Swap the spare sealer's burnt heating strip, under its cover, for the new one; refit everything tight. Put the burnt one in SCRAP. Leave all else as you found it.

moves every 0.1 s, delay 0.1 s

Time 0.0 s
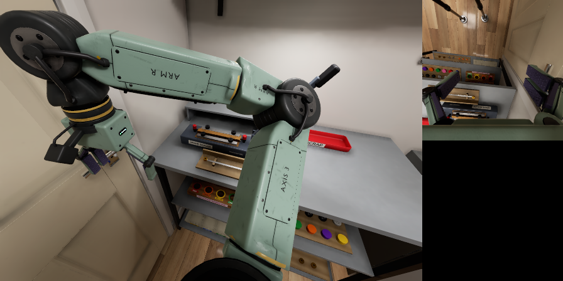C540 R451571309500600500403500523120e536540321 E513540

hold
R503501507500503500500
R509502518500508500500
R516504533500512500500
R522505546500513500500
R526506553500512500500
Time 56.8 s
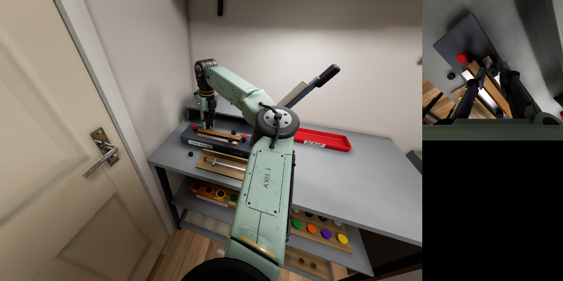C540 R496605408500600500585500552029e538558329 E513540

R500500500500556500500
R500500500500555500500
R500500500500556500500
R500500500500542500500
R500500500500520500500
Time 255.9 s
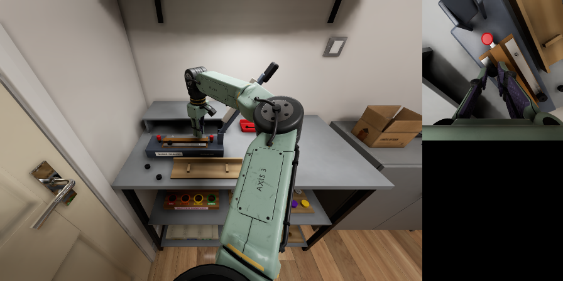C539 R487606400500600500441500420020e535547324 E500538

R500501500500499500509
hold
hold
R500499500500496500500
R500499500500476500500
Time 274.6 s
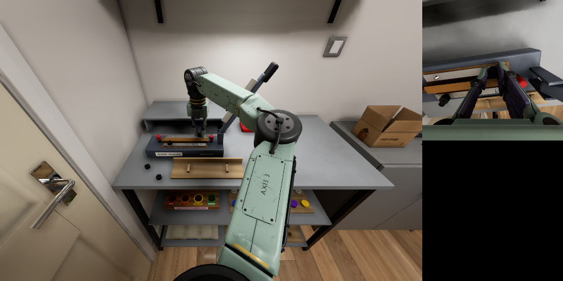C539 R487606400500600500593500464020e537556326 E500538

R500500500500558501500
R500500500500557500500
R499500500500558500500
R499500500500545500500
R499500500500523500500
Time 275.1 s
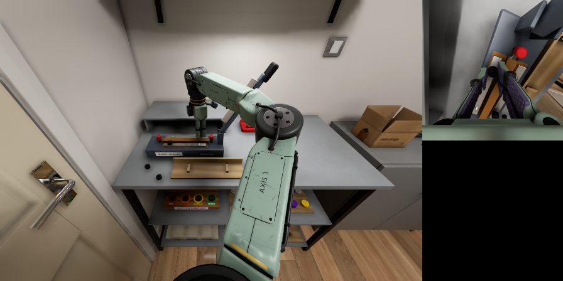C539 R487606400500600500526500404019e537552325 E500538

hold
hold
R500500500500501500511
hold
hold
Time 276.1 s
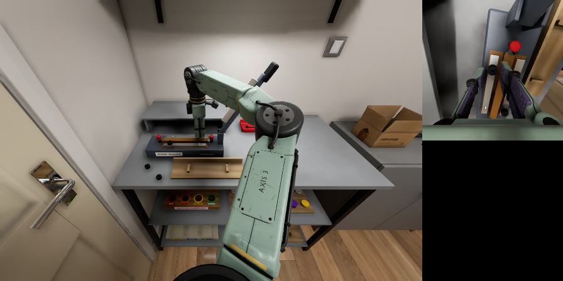C539 R487603400500600500516500401031e536551325 E500538

R476496470500459500500
R472504465500449500500e510505497
R471507463499447500500e508510500
R472508464499449500500
R471508464499449500500
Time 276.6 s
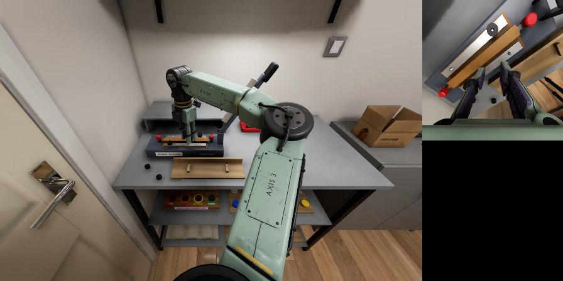C539 R472603382500600500587500451031e540551323 E500538

R471509463499448500500
R471509464499449500500
R471509463499448501500
R471509463499448501500
R472511465500449500500
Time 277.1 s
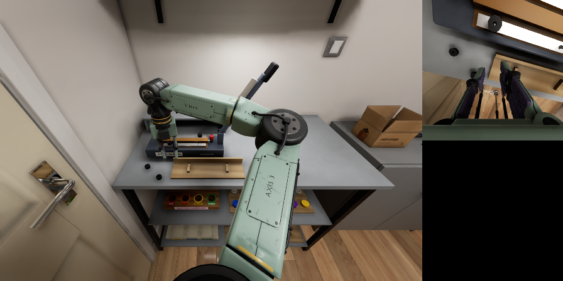C539 R456608362500600500590500543031e538557326 E500538

R474516467500450500500
R482521478499460500500
R491523489499470500500
R496516496499484500500
R499506499500495501500
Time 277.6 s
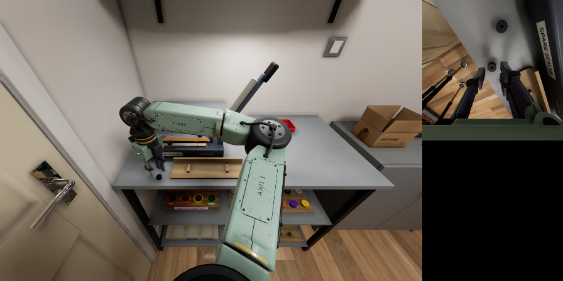C539 R447617352501600500545500589031e534564330 E500538

hold
hold
R501505500
R501510499
R500513499
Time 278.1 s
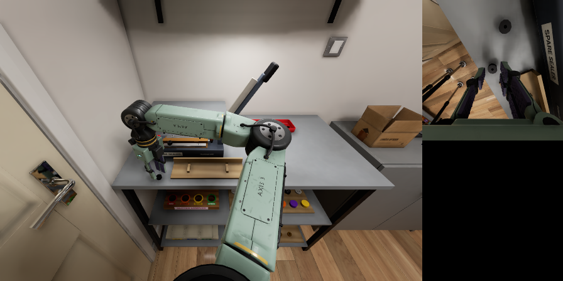C539 R448619352500600500545500589031e535565330 E500538

R500511500
R500507500
hold
hold
hold
R500500500500500500484
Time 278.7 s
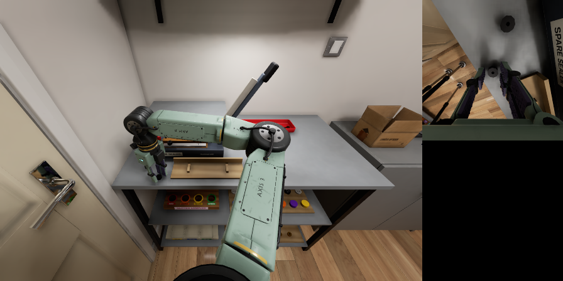C539 R448623352500600500545500589031e536567330 E500538

hold
hold
hold
hold
hold
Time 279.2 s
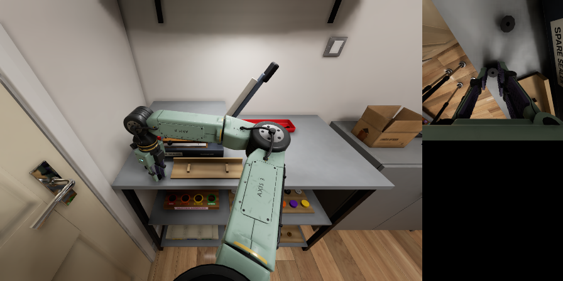C539 R448623352500600500545500589020e536567330 E500538

R500494501500495500493
R501483501500486500504
R505474504500474499500e501496499
R511470510500461499500
R518474517499453500500e508490494
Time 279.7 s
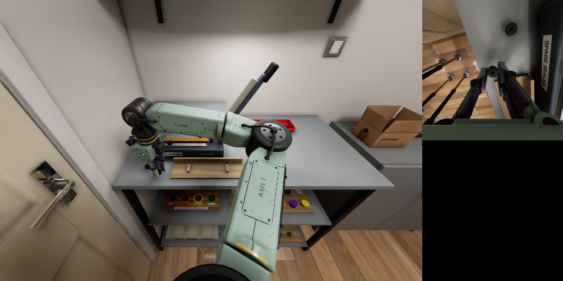C539 R449615353500600500518500598020e536565330 E500538

R525481522500451500500e513488491
R529487525500450500500e515491490
R530491526500451500500e513492491
R530492526500451499500e512498493
R530491527501450500500e511497493
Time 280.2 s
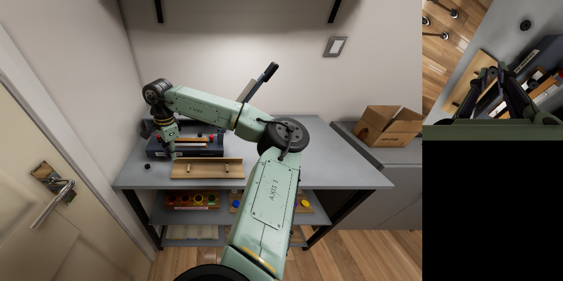C539 R463606365500600499434500575020e542561326 E500538

R529492526501451500500e510493492
R530491527501451500500e508497494
R529492526501451500500e506499496
R530493526500451499500e504493495
R526495523500457499500e502495497
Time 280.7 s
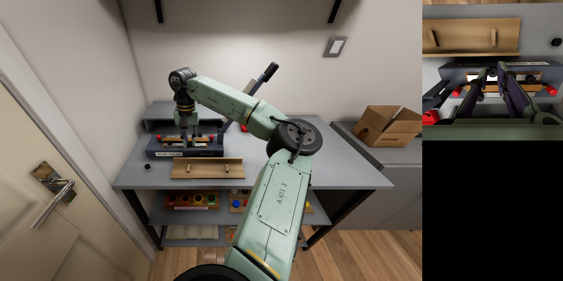C539 R481601381500600500401500485020e547559322 E500538

R519501518501467500500
R511505511501479500500
R505504504
R501501501500497500500
hold
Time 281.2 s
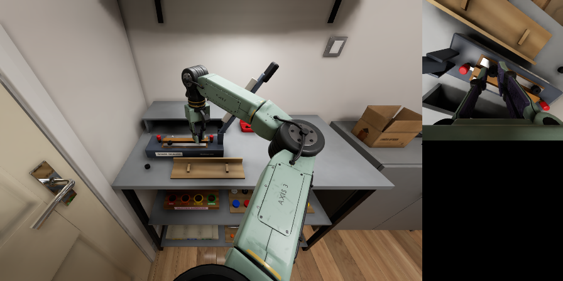C539 R487602386500600500412500453020e548560322 E500538

R500500500500500500500
hold
R500502499
R499504500
R499506500
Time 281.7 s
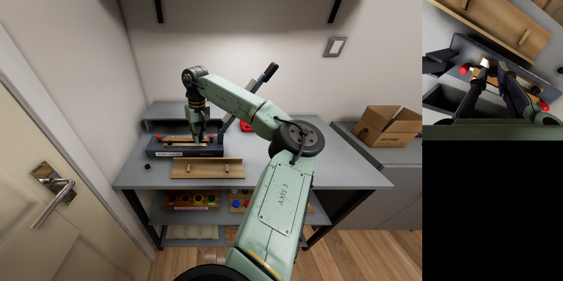C539 R487603386500600500412500453020e548561322 E500538

R500505500
R500505500
R500505500
R500505500
R500504500
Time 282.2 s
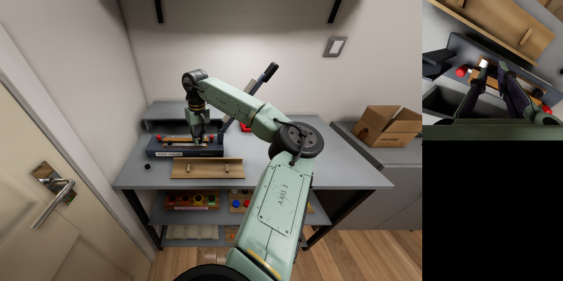C539 R487606386500600500412500453020e548562322 E500538

hold
hold
R500501500500524500492
R500501500500549500500
R500501500500559500500
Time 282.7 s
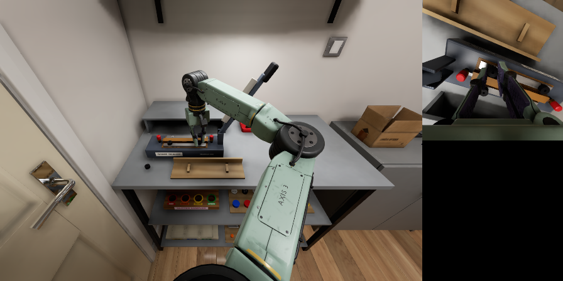C539 R487606386500600500401500486020e548561322 E500538

R500501500500558500500
R500501500500558500500
R500501500500559500500
R499501500500560500500
R499501500500559500500
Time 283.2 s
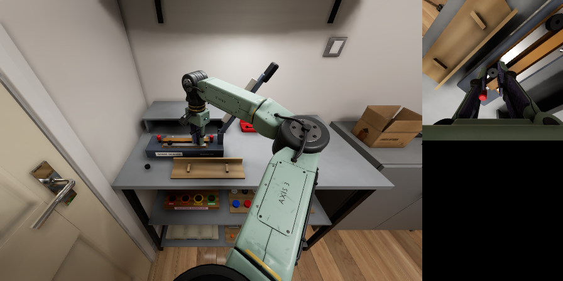C539 R487606386500600500442500582020e548556320 E500538

R499501500500558500500
R499501500500559500500
R499501500500559500500
R499501500500558500500e499497499
R499501500500559500500
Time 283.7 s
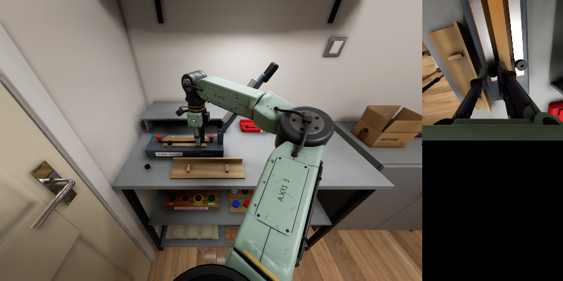C539 R487606386501600500545500589020e547551319 E500538

R499501500500559501500e500499500
R499501501500560501500e501503501
R499501501500559500500
R499501501500559500500e500500500
R500501501500559500500e502505501
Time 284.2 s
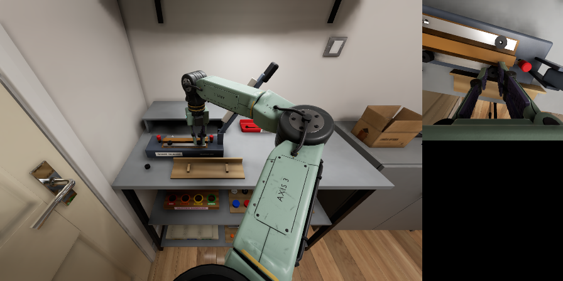C539 R487606386500600500600500501020e547550319 E500538

R500501501500559500500
R500501501500560500500e501503500
R500501501500560500500
R500501501500559500500e500500500
R500501500500558500500e502505501
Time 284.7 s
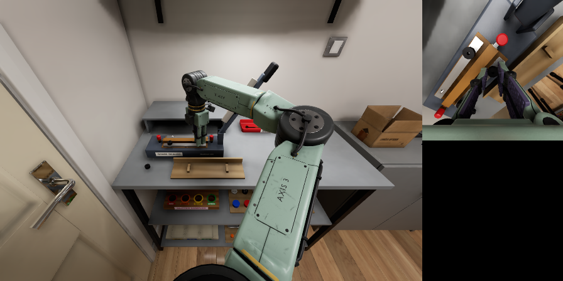C539 R487606386500600500555500417020e547550319 E500538

R500501500500559500500
R500501500500559500500
R500501500500554500500
R500501500500534500500
R500501500500512500500
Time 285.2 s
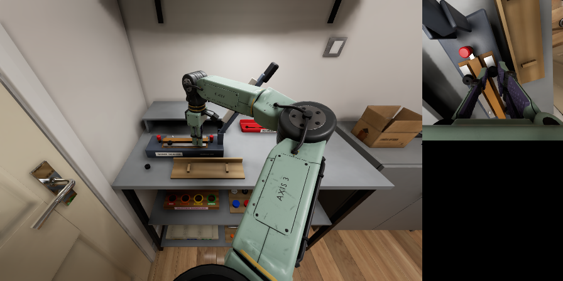C539 R487606386500600500458500409020e546548318 E500538

hold
R500501500500500500500
R500501500500500500510
R500501500500500500509
hold
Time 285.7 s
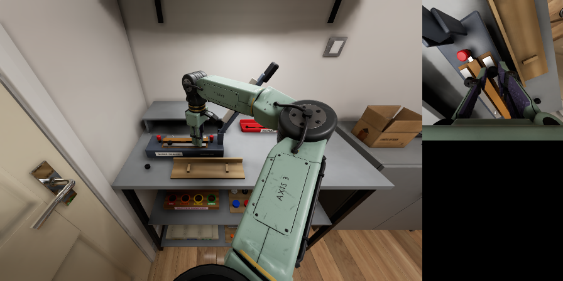C539 R487606386500600500453500412025e546547317 E500538

hold
R500499500500495500500e501505502
R500499501500475500500
R500499500500454500500
R500499500500443500500
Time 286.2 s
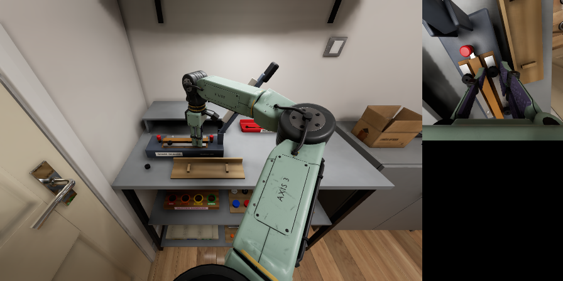C539 R487606386500600500476500403029e547549318 E500538

R499500500500440500500
R499500500500441500500
R500500500500440500500
R500500500501440500500
R500500499500441500500
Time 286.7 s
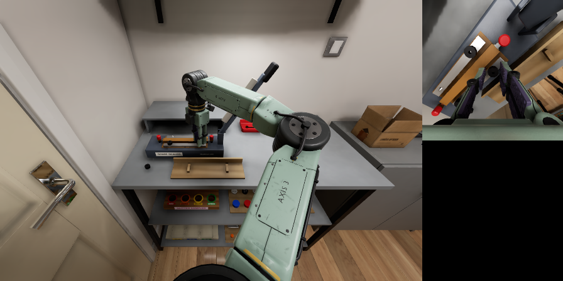C539 R487606386500600500575500434029e548555320 E500538

R500500499500440500500
R500500500500440500500
R500501500500441500500
R500501500500440500500
R500500500500441500500
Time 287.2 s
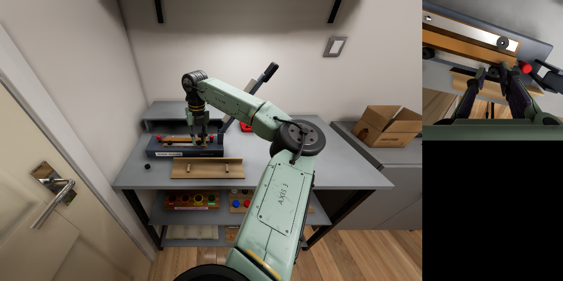C539 R487606386500600500588500548029e548561322 E500538

R500500500500441500500e500501500
R500500500500440500500e500497499
R501500500500440500500
R500500500500440500500
R500500500500440500500e501503500
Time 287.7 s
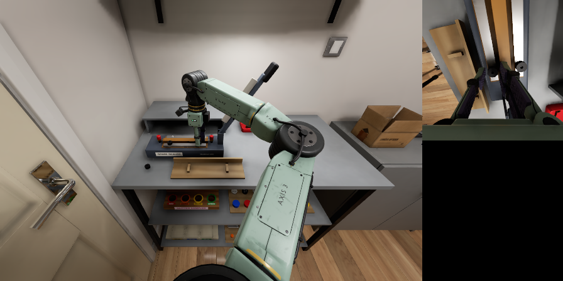C539 R487606386500600500498500600029e548562322 E500538

R500500500500440500500e500493498
R501500500500444500500
R500500500500466500500
R500500500500486500500
R500500500
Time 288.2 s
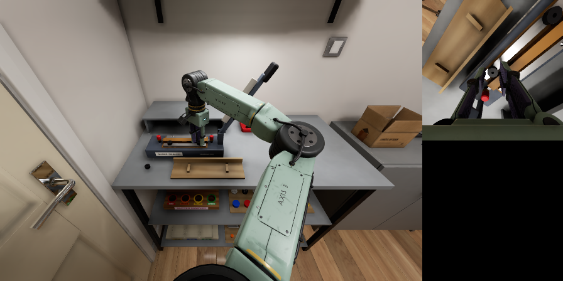C539 R487606386500600500430500571029e548562322 E500538

hold
R500500500500501500485
R500500500
hold
hold
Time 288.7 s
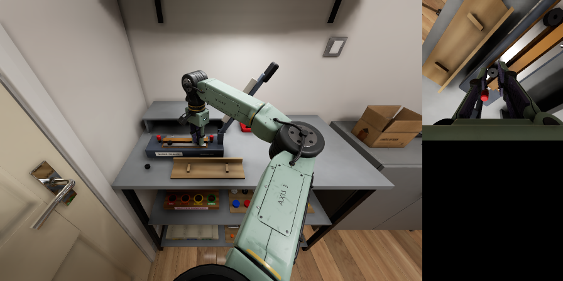C539 R487606386500600500430500572020e548562322 E500538

hold
R500500500500500500492
R500500500500504500500
R500500500500524500500
R500500500500546500500
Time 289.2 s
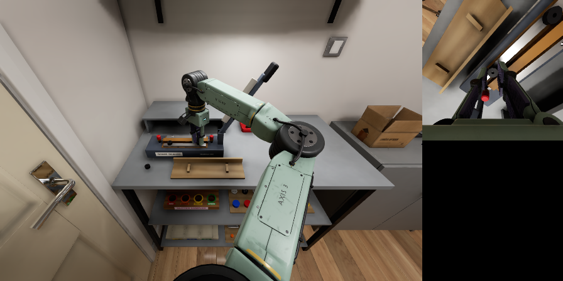C539 R487606386500600500441500581020e548561322 E500538

R500500500500557500500
R500500500500559500500
R500500500500559500500
R499500500500559500500
R499500500500559500500
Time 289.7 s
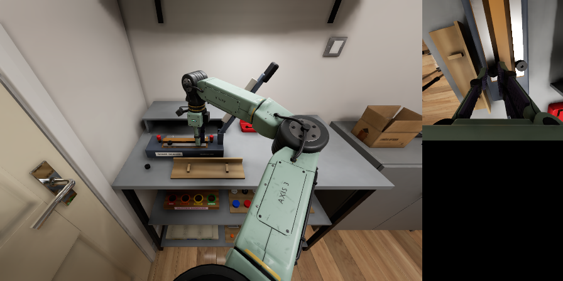C539 R487606386500600500533500594020e548557321 E500538

R500500500500560500500
R500500500500559500500
R500500500500559500500
R500500500500560500500e499496499
R500500500500557500500e500502501
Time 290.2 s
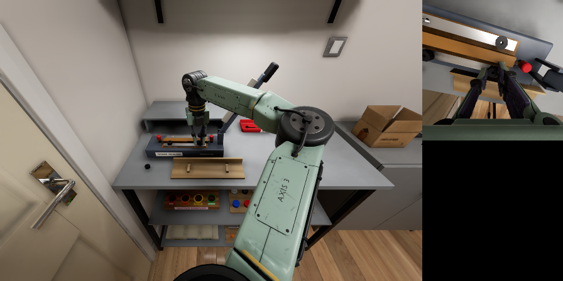C539 R487606386500600500600500502020e547551319 E500538

R500500500500544500500
R500500500500529500500
R500500500500521500500
R500500500500520500500e500501501
R500500500500519500500e501509504
